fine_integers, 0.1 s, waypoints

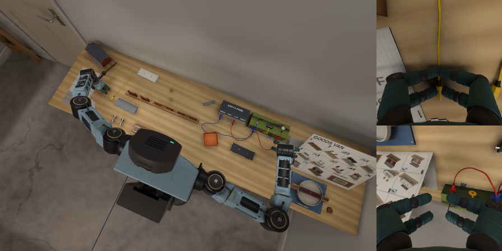R 411 -574 179, 34 -34 -88, 6 94 -34, 21, tips 19 -19 109, 19 19 109, -19 19 109, -19 -18 109. L 380 654 -6, 5 -1 -100, -19 -98 0, 0, tips 19 4 111, 19 -7 111, -19 -10 108, -19 11 108. Base. Camera 52 -125 1294, 23 9 -97, 39 -92 1
41102,-57352,17860,-83,27484,-4980,2145,1857,-1901,10926,1857,1864,10914,-1857,1858,10923,-1857,-1844,10905,37987,65424,-647,31222,-3048,757,0,1857,443,11072,1857,-685,11083,-1857,-959,10758,-1857,1131,10768,0,0,0

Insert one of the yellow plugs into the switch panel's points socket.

41143,-57322,17863,-83,27487,-4981,2143,1857,-1905,10920,1857,1872,10904,-1857,1889,10910,-1857,-1887,10895,37895,65359,-112,31315,-2934,806,0,1857,-155,10568,1857,112,10479,-1857,-657,10552,-1857,826,10551,0,-9,2
